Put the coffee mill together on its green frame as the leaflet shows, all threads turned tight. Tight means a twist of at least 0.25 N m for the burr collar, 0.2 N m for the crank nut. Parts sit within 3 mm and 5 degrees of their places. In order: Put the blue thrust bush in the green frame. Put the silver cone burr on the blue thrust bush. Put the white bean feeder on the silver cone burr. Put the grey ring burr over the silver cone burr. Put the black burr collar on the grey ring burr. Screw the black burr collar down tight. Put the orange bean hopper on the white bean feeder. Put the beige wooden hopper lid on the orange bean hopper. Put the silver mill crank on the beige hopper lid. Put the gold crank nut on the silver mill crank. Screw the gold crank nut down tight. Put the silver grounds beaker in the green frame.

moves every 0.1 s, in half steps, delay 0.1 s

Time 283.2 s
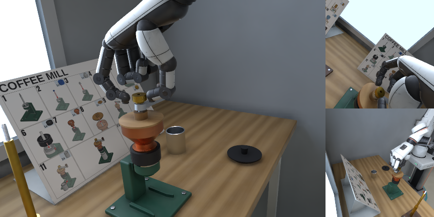C520 R488538368499600500416500553009t511544654i539586657m509563599r486559588l469558579e613430338

Rt504508499i495493498
Rt506506499i496494498
Rt506505499i497496498
Rt506504498i496496498
Rt507503498i495497498
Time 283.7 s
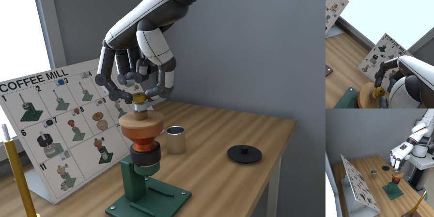C520 R489538368499600500416500554002t510548655i538581656m509563599r486559588l469558579e613430338

Rt508503498i494497498
Rt509504498i494497498
Rt510505498i495497498
Rt509505497i495496497
Rt508506497i496496497
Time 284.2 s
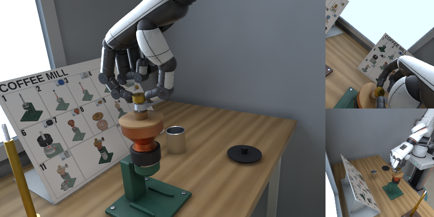C520 R489538368499600500416500554008t518544655i530584657m509563599r486559588l469558579e613430338

Rt504500499i497501499
Rt503498500i499503500
Rt502496500i500505500
Rt499497500i502504500
Rt493499500i507501500
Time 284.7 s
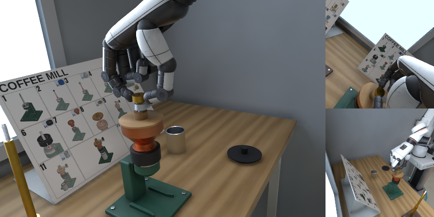C520 R489538368499600500416499554013t525541655i525588657m509563599r486559588l469558579e613430338

Rt487503500i511497500
Rt486506500i512494500
Rt491506499i508494499
Rt498507499i502494499
Rt503508499i497493499
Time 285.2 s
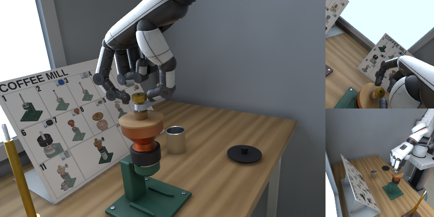C520 R488538368499600500416500553008t509545654i540585656m509563599r486559588l469558579e613430338

Rt505508499i495493498
Rt506505499
Rt506504499i497496498
Rt507503498i496497498
Rt508503498i495498498
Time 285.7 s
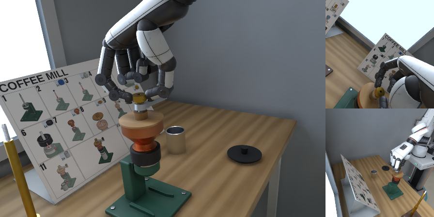C520 R489538368499600500416499554002t511548655i537581656m509563599r486559588l469558579e613430338

Rt509503498i494498498
Rt509504498i494497498
Rt509505498i494497498
Rt509506498
Ri497495498
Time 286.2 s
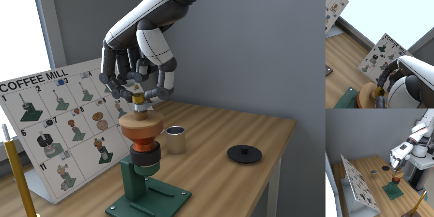C520 R489538368499600500416500554008t519544655i529584657m509563599r486559588l469558579e613430338

Rt504499499i498502499
Rt502497499i499505499
Rt501496499
Rt496498500i505502501
Rt490501500i510499501
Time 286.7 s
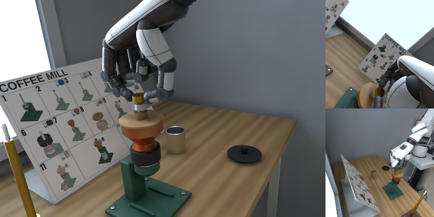C520 R488538368499600500416499554014t525540654i525589656m509563599r486559588l469558579e613430338

Rt486505500i513496500
Rt488506500i511495500
Rt495506500i505494499
Rt502507499i499493498
Rt505508499i495492498
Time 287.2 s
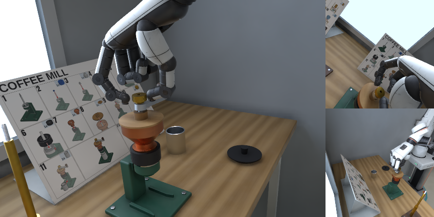C520 R488538368499600500416500553008t509545654i541585657m509563599r486559588l469558579e613430338

Rt506506499
Ri496496499
Rt506504498i496497498
Rt507503498i495497498
Rt509503498i495498498
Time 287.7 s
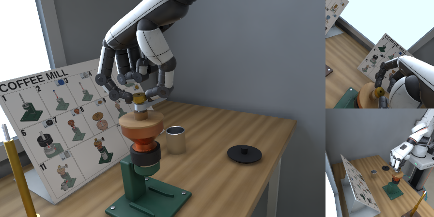C520 R489538368499600500416499554003t512548655i537581656m509563599r486559588l469558579e613430338

Rt509504498i494498498
Rt509505498i494497498
R502500499t509505498i495496498
Rt508506497i496496498
Rt505500499i498501500
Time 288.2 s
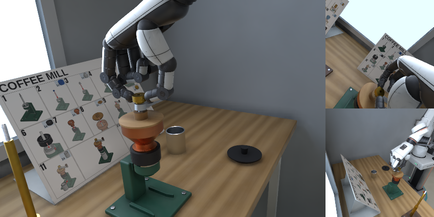C520 R489538368499600500416499554009t520544655i528585657m509563599r486559588l469558579e613430338

Rt503498499i499503500
Rt501496500i500505500
Rt498497500i503503500
Rt492500500i508501500
Rt487504500i512497500
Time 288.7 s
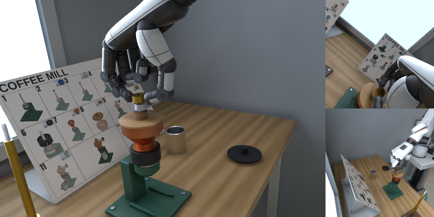C520 R488538368499600500416500554015t524540655i526590657m509563599r486559588l469558579e613430338

Rt487506500i512494500
Rt492506499i507494499
Rt499506499i501494499
Rt504508499i496493498
Rt505508499i495493498
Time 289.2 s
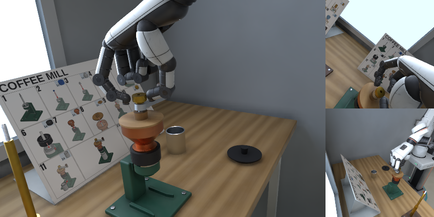C520 R488538368499600500416500554005t509547654i540583656m509563599r486559588l469558579e613430338

Rt506505499
Ri497496498
Rt507503498i496497498
Rt508503498i494498498
Rt510503498i494498498
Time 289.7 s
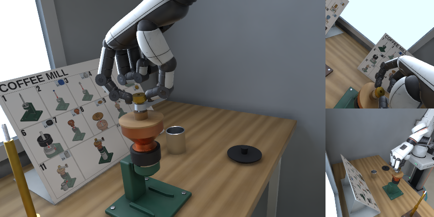C520 R489538368499600500416499554003t512547655i537581657m509563599r486559588l469558579e613430338

Rt510504498i494497498
Rt510505498i495496498
Rt508506497i495496497
Rt506506497
Rt503499499i499502499
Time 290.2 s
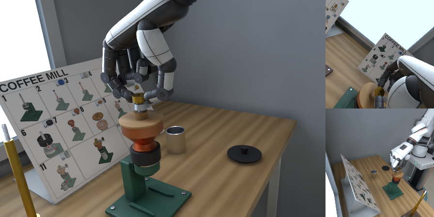C520 R489538368499600500416500554009t522543655i527585657m509563599r486559588l469558579e613430338

Rt501496500i500505500
Rt500496500i501504500
Rt494498500i505502500
Rt489502500i511498500
Rt486505500i513495500
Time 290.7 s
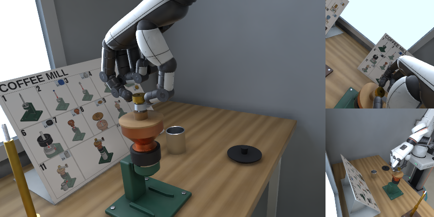C520 R488538368499600500416500554015t523540654i527590656m509563599r486559588l469558579e613430338

Rt490506500i510494500
Rt496506499i503494499
Rt502508499i497493499
Rt505508499i495493498
Rt506506499
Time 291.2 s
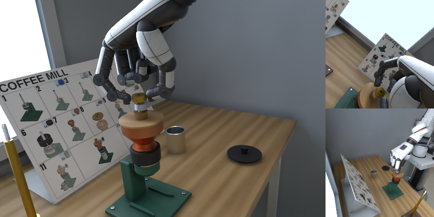C520 R489538368499600500416500554003t509547654i539581656m509563599r486559588l469558579e613430338

hold
Rt507504498i496497498
Rt508503498i495498498
Rt509503498i494498498
Rt509504498i494497498
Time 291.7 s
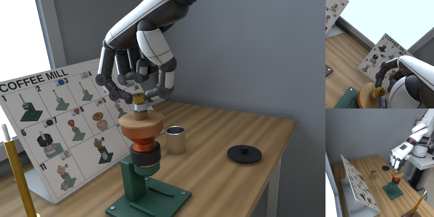C520 R489538368499600500416499554004t513547655i536582656m509563599r486559588l469558579e613430338

Rt509504498i494497498
Rt509505498i495496498
Ri496495498
Rt504500499i498501499
Rt502497499i499504499
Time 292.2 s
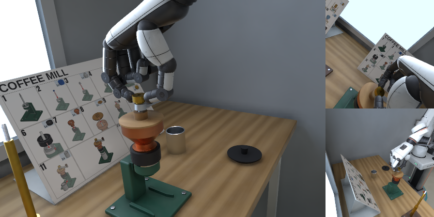C520 R489538368499600500416500554009t523543655i526585657m509563599r486559588l469558579e613430338

Rt501496499i500505499
Rt497498500i504503500
Rt491501500i509500501
Rt487504500i513496500
Rt487506500i511494500
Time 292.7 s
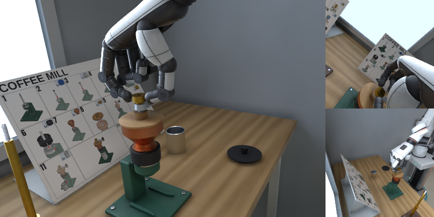C520 R488538368499600500416500554015t520540654i530590656m509563599r486559588l469558579e613430338

Rt494506500i506494500
Rt500507499i499494499
Rt505508499i496493498
Rt506506499i496494498
Ri497496499
